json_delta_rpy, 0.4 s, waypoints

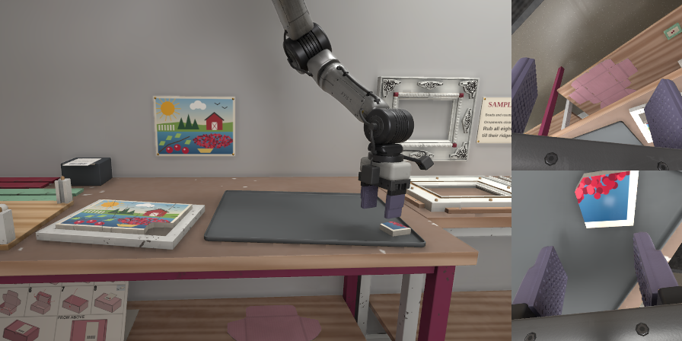R -159 -7 60, 0 0 -100, 33 94 0, 59. L 525 -64 276, 0 0 -100, 0 -100 0, 94. Base. Camera 530 309 292, -68 -70 -21, -71 70 1

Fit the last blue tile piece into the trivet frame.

{"right": {"position": {"x": -24.8, "y": 23.6, "z": -16.7}, "rotation": {"roll": 0.3, "pitch": 0.1, "yaw": -6.7}}, "left": {"position": {"x": 0.0, "y": -0.1, "z": -0.1}}, "base": {"forward": 0.1, "left": 0.0, "turn_left": 0.0}}
